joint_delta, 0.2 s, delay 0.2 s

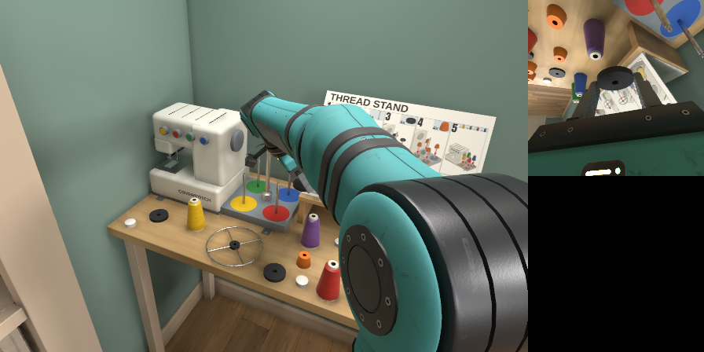R joints 54 3 101 -33 74 93, 341 -584 186, -40 -36 -85, 67 -74 0, 55. Base. Camera 164 133 632, 32 -80 -51, -92 -39 4

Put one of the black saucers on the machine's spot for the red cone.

R464572415504533529493 B500500500
